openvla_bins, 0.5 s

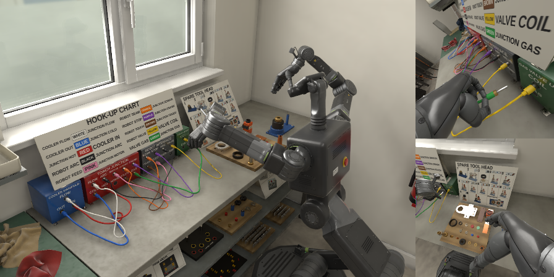R 392 -258 1872, -17 97 -16, -71 -1 71, 96, tips 15 -12 123, 21 106 124, 4 106 125, -13 107 122, -28 104 102. L -67 49 1791, -13 82 56, 72 -31 62, 0, tips 18 -38 106, 19 -53 109, 7 -45 62, -10 -43 56, -22 -42 51. Base. Camera 974, 2 -88 -47

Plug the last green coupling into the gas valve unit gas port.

128 128 128 128 128 128 255 128 128 128 128 128 128 128 128 128 128 128 128 128 128 128 129 149 174 128 117 123 0 128 128 128 128 128 128 128 128 128 128 128 128 128 128 128 128 128 128
